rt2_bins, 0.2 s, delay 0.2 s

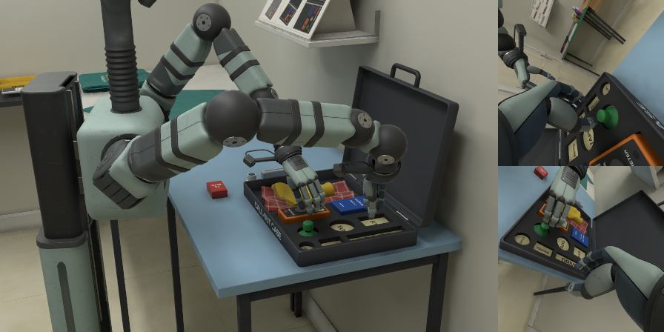R 559 -204 944, -1 0 -100, 17 98 0, 28, tips 12 19 105, 18 60 105, 3 60 105, -10 60 102. L 447 -77 893, 23 -9 -97, -34 93 -16, 32, tips 13 -17 105, 18 -61 105, 3 -62 105, -11 -62 102. Base. Camera 256 -1296 1484, 5 93 -37, 100 -6 -2

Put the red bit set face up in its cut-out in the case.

0 125 128 128 128 128 130 162 128 128 128 128 129 128 128 129 128 128 129 128 128 131 129 129 128 129 156 128 129 128 128 128 128 128 128 128 128 127 128 128 128 128
